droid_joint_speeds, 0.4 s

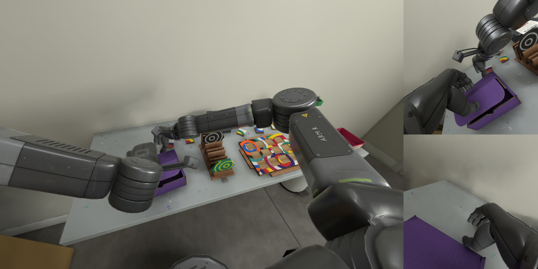R joints 93 31 -110 94 47 -33 87, 565 -25 57, 3 39 -92, 98 18 11, 36, tips 15 21 124, 21 73 126, 4 72 125, -12 73 122, -28 75 109. L joints 114 14 -111 130 -131 88 -59, 397 2 153, 25 0 -97, -97 2 -25, 36, tips 15 -21 124, 21 -73 125, 4 -72 125, -13 -73 122, -28 -74 109. Torso joints 291. Base. Camera 92 -31 546, 67 -27 -69, -36 -93 1

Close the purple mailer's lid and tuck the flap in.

[-0.04, -0.02, 0.05, 0.07, -0.09, -0.10, 0.09, 0.62, 0.000, 0.000, 0.000, 0.000, 0.000, 0.000, 0.000, 0.000, 0.000, 0.000, 0.000, 0.000, 0.000, 0.000, 0.000, -0.15, -0.22, -0.29, 0.07, -0.53, 0.33, 0.38, 0.63, 0.000, 0.000, 0.000, 0.000, 0.000, 0.000, 0.000, 0.000, 0.000, 0.000, 0.000, 0.000, 0.000, 0.000, 0.000, 0.000, 0.000, 0.000, 0.000]
